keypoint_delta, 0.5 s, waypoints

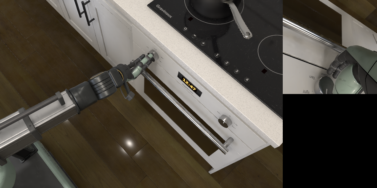R 24 816 494, 74 -7 67, -12 96 24, 50, tips 15 14 125, 21 79 126, 4 79 125, -12 80 122. Camera 1634, 0 92 40, 100 0 0

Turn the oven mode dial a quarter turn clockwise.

R509500508498517504502485496t500507500i500489500m500490500r500490500
